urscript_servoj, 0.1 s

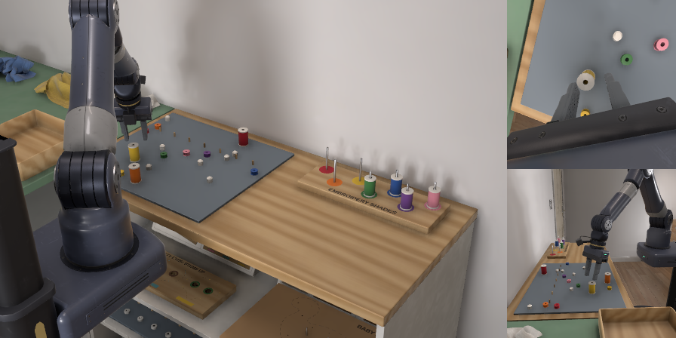R joints -37 51 77 0 37 0, 509 343 89, 20 14 -97, 62 -79 1, 41. Torso joints 534. Base. Camera -700 -991 1009, 69 52 -51, 59 -80 -3
servoj([-0.6528, 0.8962, 1.3515, -0.0076, 0.6467, -0.0056])
rq_move(159)
set_torso([0.534])
set_base([0.000, 0.000, 0.0000])

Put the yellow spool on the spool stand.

servoj([-0.6689, 0.9137, 1.3400, 0.0012, 0.6385, -0.0110])
set_base([0.000, 0.000, 0.0005])
